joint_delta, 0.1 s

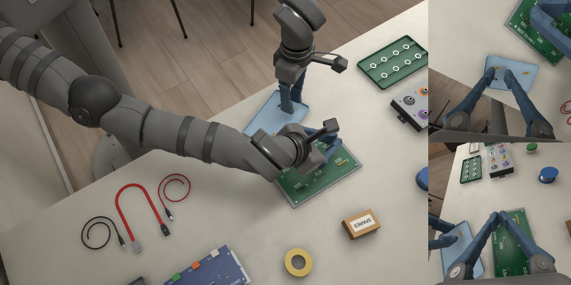R joints 60 -9 -31 29 -133 66 -76, 741 125 54, 26 73 -64, 92 -39 -6, 1. L joints 71 33 -79 85 -137 98 24, 607 165 48, 9 -7 -99, 7 -99 8, 23. Camera 811 -296 811, -34 31 -89, 78 61 -9

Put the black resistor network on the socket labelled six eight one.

R491492493493497465474499 L513467474443503546506500
